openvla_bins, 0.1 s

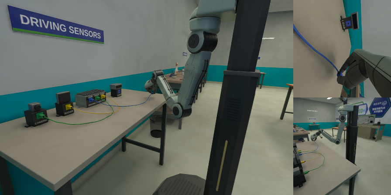R 54 -47 1313, 34 58 74, -84 -16 51, 2, tips 19 40 148, 22 70 150, 8 52 82, -13 49 73. Base. Camera 351, 3 -96 -26

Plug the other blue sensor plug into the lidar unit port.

120 125 127 128 115 124 0 128 130 127 128 126 127 128 128 127 128 128 127 128 128 128
